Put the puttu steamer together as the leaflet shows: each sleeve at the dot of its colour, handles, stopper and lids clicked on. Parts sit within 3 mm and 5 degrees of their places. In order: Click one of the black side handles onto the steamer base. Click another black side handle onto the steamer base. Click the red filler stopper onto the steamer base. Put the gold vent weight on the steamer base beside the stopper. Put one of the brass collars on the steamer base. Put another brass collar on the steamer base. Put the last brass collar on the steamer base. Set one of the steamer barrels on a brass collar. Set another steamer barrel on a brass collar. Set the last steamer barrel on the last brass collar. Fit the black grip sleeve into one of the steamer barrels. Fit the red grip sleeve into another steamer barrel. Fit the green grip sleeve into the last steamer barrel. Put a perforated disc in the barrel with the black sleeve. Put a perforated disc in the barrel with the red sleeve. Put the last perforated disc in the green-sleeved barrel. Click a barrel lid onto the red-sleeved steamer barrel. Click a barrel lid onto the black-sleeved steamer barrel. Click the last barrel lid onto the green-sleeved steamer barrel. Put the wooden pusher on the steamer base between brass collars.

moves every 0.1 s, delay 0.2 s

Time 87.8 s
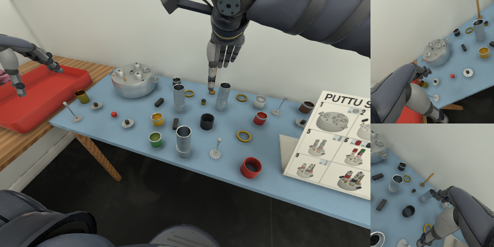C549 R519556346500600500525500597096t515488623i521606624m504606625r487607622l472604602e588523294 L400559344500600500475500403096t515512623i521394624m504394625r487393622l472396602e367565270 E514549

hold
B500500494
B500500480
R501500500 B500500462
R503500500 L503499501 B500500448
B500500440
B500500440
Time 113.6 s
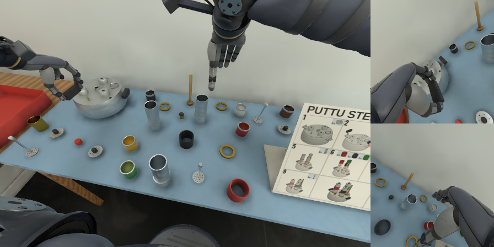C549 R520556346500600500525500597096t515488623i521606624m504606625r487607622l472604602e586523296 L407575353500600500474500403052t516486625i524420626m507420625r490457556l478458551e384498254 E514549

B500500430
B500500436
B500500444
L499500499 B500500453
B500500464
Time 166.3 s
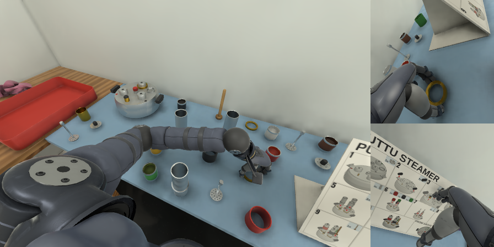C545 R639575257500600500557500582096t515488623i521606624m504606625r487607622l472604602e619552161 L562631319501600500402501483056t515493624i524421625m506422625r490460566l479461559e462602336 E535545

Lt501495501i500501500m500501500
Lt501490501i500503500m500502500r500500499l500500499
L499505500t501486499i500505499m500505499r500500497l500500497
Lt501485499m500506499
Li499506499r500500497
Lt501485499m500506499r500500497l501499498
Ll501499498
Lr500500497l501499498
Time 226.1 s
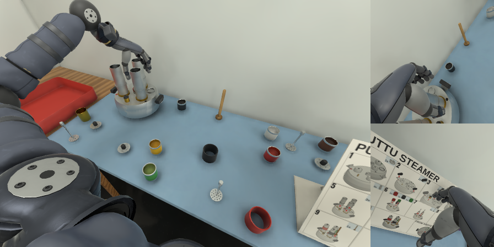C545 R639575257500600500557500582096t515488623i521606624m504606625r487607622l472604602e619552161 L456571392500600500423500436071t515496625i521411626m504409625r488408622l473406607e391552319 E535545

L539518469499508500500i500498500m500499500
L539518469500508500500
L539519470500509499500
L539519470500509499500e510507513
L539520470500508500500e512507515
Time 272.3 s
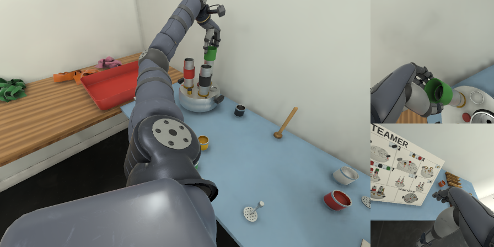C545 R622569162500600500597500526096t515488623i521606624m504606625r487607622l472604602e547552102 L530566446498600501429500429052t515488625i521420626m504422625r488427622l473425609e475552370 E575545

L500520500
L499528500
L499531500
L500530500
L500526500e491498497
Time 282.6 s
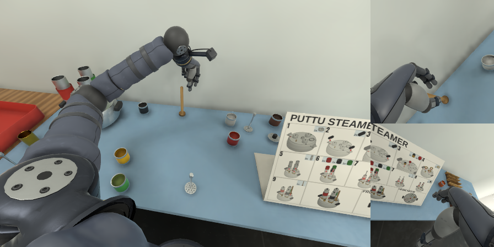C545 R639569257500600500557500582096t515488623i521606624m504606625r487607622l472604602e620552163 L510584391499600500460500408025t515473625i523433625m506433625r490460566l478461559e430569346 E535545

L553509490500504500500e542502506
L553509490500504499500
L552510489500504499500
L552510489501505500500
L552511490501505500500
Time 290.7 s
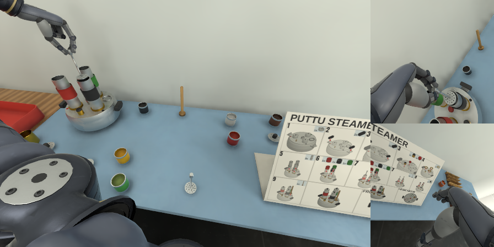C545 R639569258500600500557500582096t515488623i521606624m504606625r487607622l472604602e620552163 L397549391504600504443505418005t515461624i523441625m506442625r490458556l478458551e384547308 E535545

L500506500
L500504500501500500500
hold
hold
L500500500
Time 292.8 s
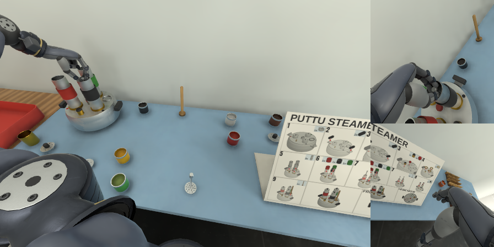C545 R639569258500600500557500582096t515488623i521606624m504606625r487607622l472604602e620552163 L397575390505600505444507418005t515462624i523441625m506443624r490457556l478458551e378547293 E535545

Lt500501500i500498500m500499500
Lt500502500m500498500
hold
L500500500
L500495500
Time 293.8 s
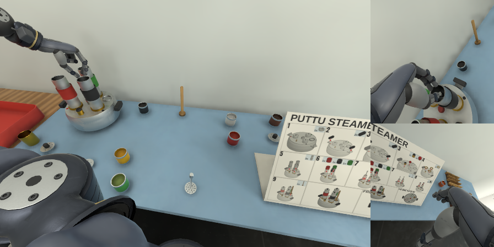C545 R639569257500600500557500582096t515488623i521606624m504606625r487607622l472604602e620552163 L399568389505600504441507420010t515464624i524438625m506440624r490457556l478458551e378547294 E535545

L538502470499519500500r500503504l501502506
L538506470499519500500t500501500m500499501r500502504
L538507471499519500500l500500503
L539508471499519500500l500500502
L539508470500519500500r500500502
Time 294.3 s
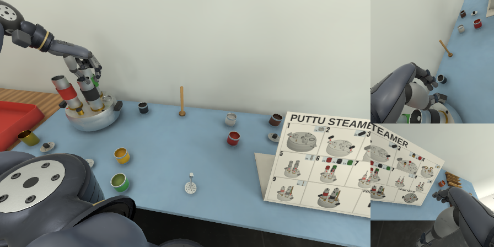C545 R639569257500600500557500582096t515488623i521606624m504606625r487607622l472604602e620552163 L419568373505600503418505444012t515467624i524440625m506439625r490461563l479461558e377547290 E535545

L538509470500519500500
L538510470499518500500r500499501
L538510471499518501500r500499501
L538510471499519501500
L538511471499519500500
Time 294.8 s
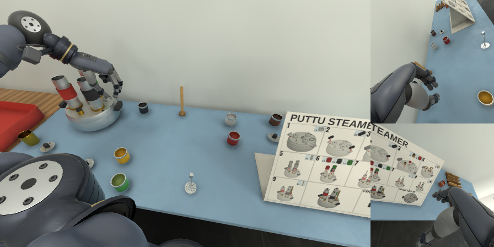C545 R639569258500600500557500582096t515488623i521606624m504606625r487607622l472604602e620552163 L439573357504600501403504475013t515467624i524440625m506439625r490460565l478461559e376549289 E535545

L538512471500519500500
L538512471500519500500
L538512471500518500500e508504522
L538513471500518500500e509507525
L538513471500518500500e512504528
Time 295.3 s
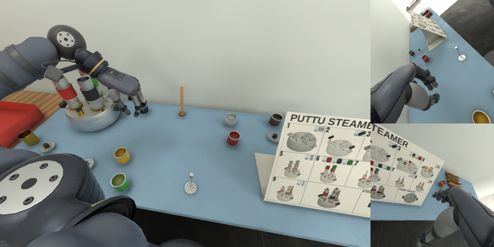C545 R639569258500600500557500582096t515488623i521606624m504606625r487607622l472604602e620552163 L460579341502600500401502511013t515467624i524440625m506439625r490460566l478461559e378549295 E535545

L538514470500518500500
L538515470500519500500
L538515471500519500500
L538516471500518500500
L538517471501518500500
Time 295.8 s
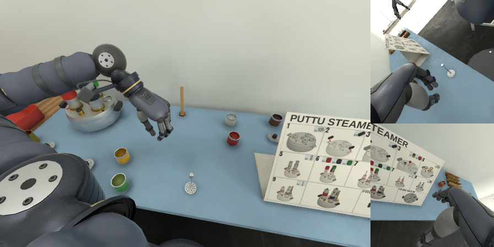C545 R639569258500600500557500582096t515488623i521606624m504606625r487607622l472604602e620552163 L480587326501600500410501544013t515467624i524440625m506439625r490460566l478461559e385552311 E535545

L537518471501518500500
L536520472500518500500
L530521476500515500500
L521520484500510500500
L511514491500505500500
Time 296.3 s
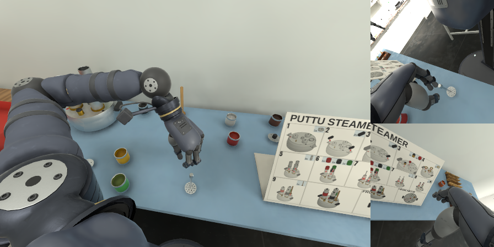C545 R639569257500600500557500582096t515488623i521606624m504606625r487607622l472604602e620552163 L500597310500600500430500571013t515467624i524440625m506439625r490460566l478461559e405557334 E535545

L504507496
hold
hold
hold
Lt500507500i500493501m500494500
hold
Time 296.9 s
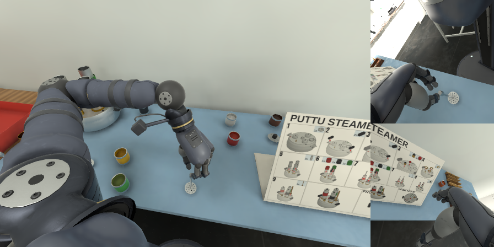C545 R639569258500600500557500582096t515488623i521606624m504606625r487607622l472604602e620552163 L505602307500600500435499576013t515467624i524440625m506439625r490460566l478461559e414561340 E535545

Li500494500
hold
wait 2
L500503500
L500511500500501499500
L499516500
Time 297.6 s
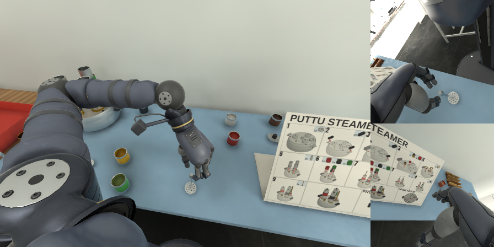C545 R639569258500600500557500582096t515488623i521606624m504606625r487607622l472604602e620552163 L505602307500600500435500576026t515474624i524433625m507433625r490460566l478461559e414561340 E535545

L499516500
L500511500
L500505500
hold
hold
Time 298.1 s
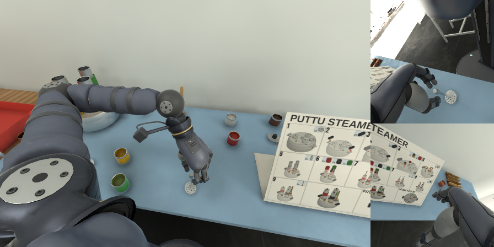C545 R639569257500600500557500582096t515488623i521606624m504606625r487607622l472604602e620552163 L505609307500600500435500576026t515474624i524433625m506433625r490460566l478461559e413563339 E535545

Lt500497500i500502500m500504500
Lt500495500i500504500m500505500
Lm500506500
Lt500496500i500504500m500506500
Lt500496500i500504500m500506500
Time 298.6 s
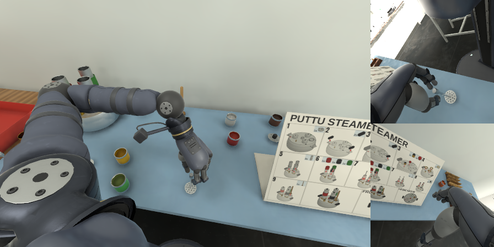C545 R639569258500600500557500582096t515488623i521606624m504606625r487607622l472604602e620552163 L504609307500600500435500576019t515470624i524435625m506437626r490460566l478461559e413563339 E535545

Lt500496500i500504500m500506499
Lt500496500i500504500m500506499
Lt500496500i500504500m500505500
Lt500501500i500504500m500499500
Lt500499500i500501500m500501500
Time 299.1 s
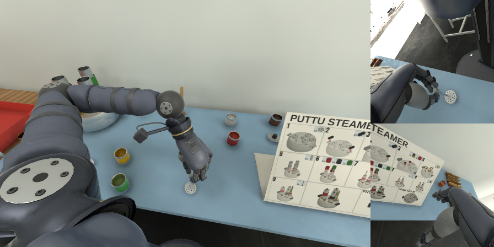C545 R639569258500600500557500582096t515488623i521606624m504606625r487607622l472604602e620552163 L504609307500600500435500576007t515465624i524441625m507445625r490460566l478461559e413563339 E535545

Lt501494498i499501499m500502498r500500499
Lt501491498i499501499m499504499r500500497l501500498
L500499500t501493498m499502499
L498490501500499500500i500504499m500502499r500500497l501499497
L495478503500497500500r500500497e494487497
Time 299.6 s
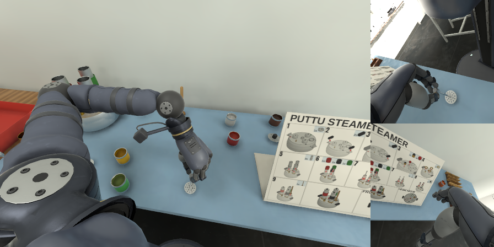C545 R639569258500600500557500582096t515488623i521606624m504606625r487607622l472604602e620552163 L504609307500600500435500576005t515464624i523441625m506447625r490460564l479461558e413563339 E535545

L484471511500491500500t500495499r500500497l500500498
L471469518500486500500r500500497l500500498
L463470522500482500500t500494498i499505498r500499498l500500498
L461473524500481500500t500493497i498506498m500502499r500499498l500499498
L462475525500481501500t500492497r500499498l500499498
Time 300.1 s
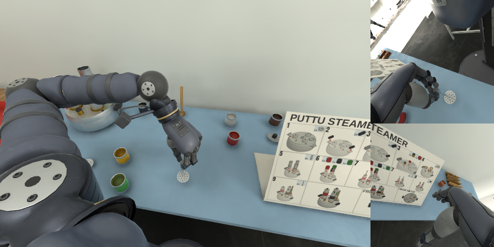C545 R639569257500600500557500582096t515488623i521606624m504606625r487607622l472604602e620552163 L495596312501600500424500565004t515463624i524441625m507447624r490460560l479460555e403557332 E535545

L463476525500481501500
L462477525500481501500r499499498l500499498
L461478525500480500500
L461479525500480500500
L462479525500481501500t501494498m499501500r500499499e488500471
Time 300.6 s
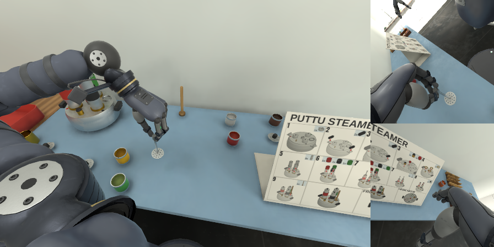C545 R639569258500600500557500582096t515488623i521606624m504606625r487607622l472604602e620552163 L475582326500600501406500534004t515463624i523441625m507448624r490459557l478459552e384551308 E535545

L463480525500481501500t501493498m499502500e491501475
L463480525500481501500r500499499e492502478
L462481525499481501500
L461481525500481500500
L461481525500480500500
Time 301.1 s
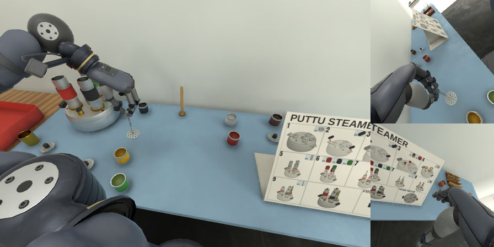C545 R639569258500600500557500582096t515488623i521606624m504606625r487607622l472604602e620552163 L454571339500600500400500498003t515463624i523441625m506448625r490458556l478459551e377551292 E535545

L462481524500480501500
L463482525500481501500t501492498i499507498
L462482525500481501500
L462482525500481501500
L462483525501480501500
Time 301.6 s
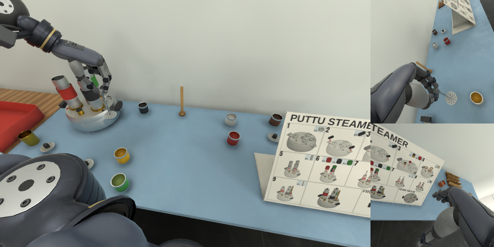C545 R639569258500600500557500582096t515488623i521606624m504606625r487607622l472604602e620552163 L433561353500600500407500462003t515463624i524441625m506448625r490457556l478459551e376549286 E535545

L462483525501480500500
L462484524500481500500
L462484525500481501500
L462485525500481501500
L463485525501481501500e504496514
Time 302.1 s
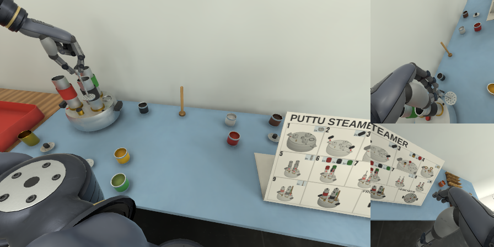C545 R639569258500600500557500582096t515488623i521606624m504606625r487607622l472604602e620552163 L413552366501600500427500432003t515463624i524441625m506448625r490457556l478459551e376546287 E535545

L463486525501480501500
L462487526500480501500
L462488526500481501500
L463489526501481501500
L463491525501480501500
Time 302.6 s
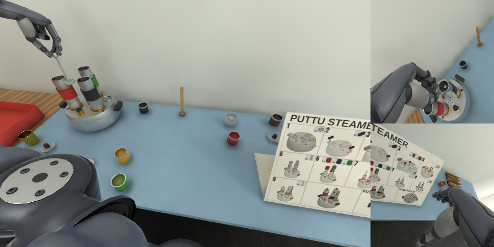C545 R639569258500600500557500582096t515488623i521606624m504606625r487607622l472604602e620552163 L392545379500600499457500410003t515463624i524442625m506448625r490457556l478459551e379543294 E535545

L463496525500481501500
L465501524500482501500
L476511517500488501500
L489518508501494501500
L497513503t500494498m501500500
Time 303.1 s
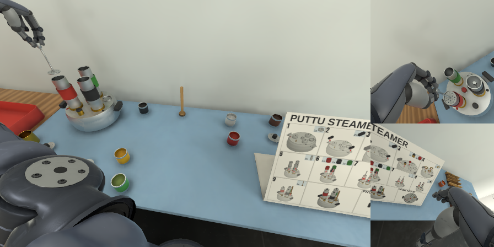C545 R639569257500600500557500582096t515488623i521606624m504606625r487607622l472604602e620552163 L372543392501600499489499401003t515463624i524442625m506448625r490457556l478459551e384539305 E535545

Lt500495499i499506498r500500501
Ll500500501
L501500500
Li499505498r500500501
hold
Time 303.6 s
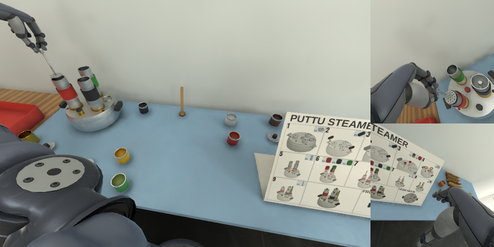C545 R639569258500600500557500582096t515488623i521606624m504606625r487607622l472604602e620552163 L371547393500600500492500400004t514464624i524442625m507448625r490458557l478459551e383541305 E535545

hold
hold
L500501500
L498503500500500499500
L497504500
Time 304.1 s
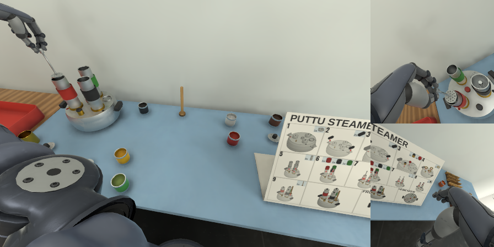C545 R639569258500600500557500582096t515488623i521606624m504606625r487607622l472604602e620552163 L371547393500600500492500400004t514464625i524442625m507448625r490458557l478459552e383541305 E535545

L498505500501500499500t502494498
L499505500
L500505499
L500505500
L500503500
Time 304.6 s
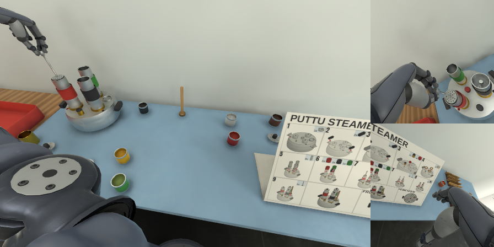C545 R639569257500600500557500582096t515488623i521606624m504606625r487607622l472604602e620552163 L370550393501600501492501400004t515463624i524442625m507448625r490458557l478459552e382542304 E535545

hold
hold
L501511500
L501524500499500500500
L500532500
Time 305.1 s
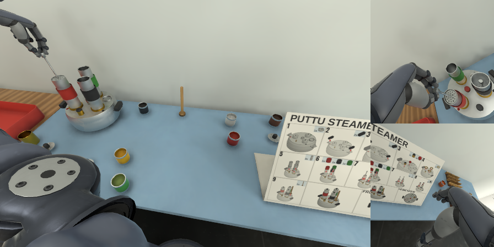C545 R639569257500600500557500582096t515488623i521606624m504606625r487607622l472604602e620552163 L370551393501600501492501400004t515463624i524442625m507448625r490458557l478459552e382543303 E535545

L499535500
L499535499
L500532499t501493498i499506498
L500524499t501492498r500500499
L500516500t501493498l501500499
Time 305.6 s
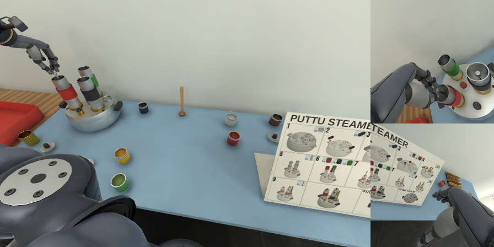C545 R639569257500600500557500582096t515488623i521606624m504606625r487607622l472604602e620552163 L370569393501600500492500400004t515463624i524442625m507448625r490458557l478459552e379545296 E535545

L500507500t501494498
Lt501495498i498505498l501500500
Lr500500501
Ll500500501
L500500500 E502500
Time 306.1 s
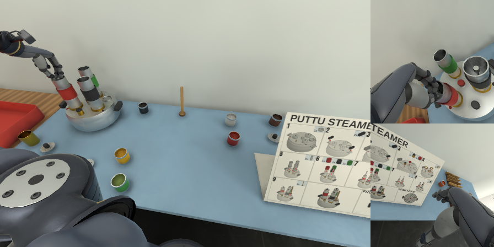C545 R639569258500600500557500582096t515488623i521606624m504606625r487607622l472604602e620552163 L370575393501600500492500400004t515464624i524442625m507448625r490458557l479459551e378546293 E535545

E510500
E520500
E522500
hold
hold
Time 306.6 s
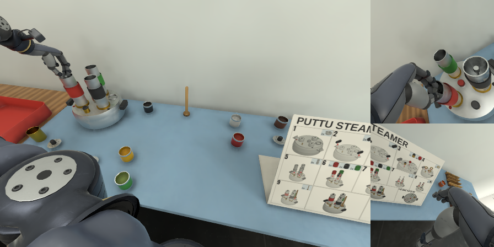C545 R640569251500600500561500579096t515488623i521606624m504606625r487607622l472604602e617552157 L378575399501600500487500401004t515464624i523442625m507448625r490458558l478459552e381546299 E538545

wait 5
Lt501497499i500503499
Lt500499500i500501500
Lt500501500i500499500m500498500
Lt500503500i500497500m500497500
Lm500497500
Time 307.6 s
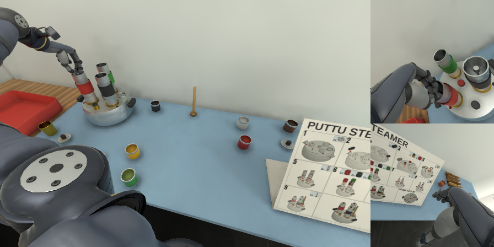C545 R641569245500600500564500577096t515488623i521606624m504606625r487607622l472604602e614552153 L385575404501600500484500401005t515464624i524441625m507448625r490458558l478459552e384546304 E540545

hold
Lm500498500
Lt500503500
L500495499i499499500
L500484499m500498501
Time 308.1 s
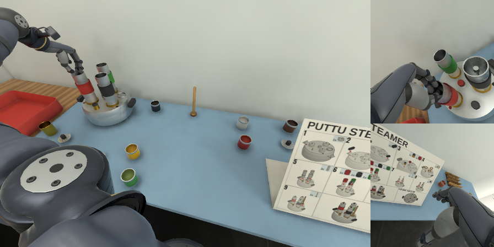C545 R641569245500600500564500577096t515488623i521606624m504606625r487607622l472604602e614552153 L385575404501600500484500401008t515465624i524439625m507446624r490458558l478459552e384546304 E540545

L496480492500502500500t499502501i499500500m500500501
L487486476500505500500t500499500i500502500m500495500r500502503l500501502
L479496463500508500500t500499500i501502500m500496500r500502504l501503503
L475506456500510500500t500499500i501501500r500503504l501502504
L475513455500511500500r500502503
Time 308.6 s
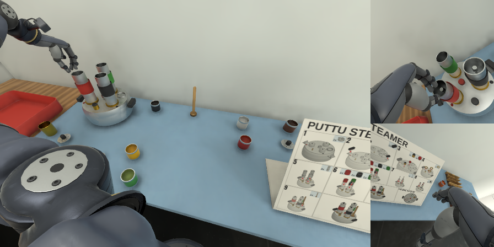C545 R641570245500600500564500577096t515488623i521606624m504606625r487607622l472604602e613552152 L382569399501600500480500402012t515468624i523439625m507443625r490458558l478459553e383545301 E540545

L476517456500511500500r500500502l500500502
L476520457500510500500r500500502l500500502
L476521457500510500500
L476521457499510500500r500500502l500500502
L477522458499510500500
